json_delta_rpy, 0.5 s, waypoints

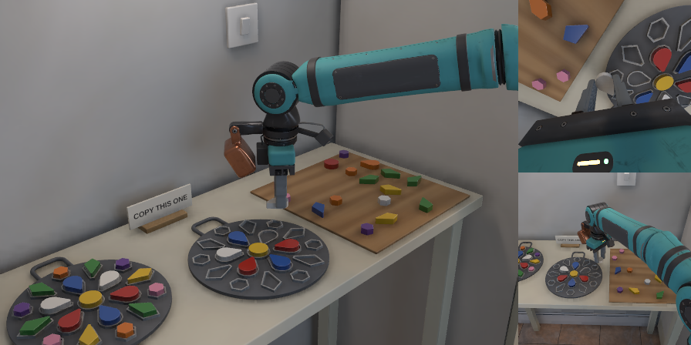R 700 336 61, 1 -1 -100, -76 65 -1, 30. Camera -45 1062 597, 67 -61 -42, -68 -74 -2

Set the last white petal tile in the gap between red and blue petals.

{"arm": {"position": {"x": -29.6, "y": 62.4, "z": -16.0}, "rotation": {"roll": 0.1, "pitch": 0.4, "yaw": 47.6}, "grip": 0.00}}
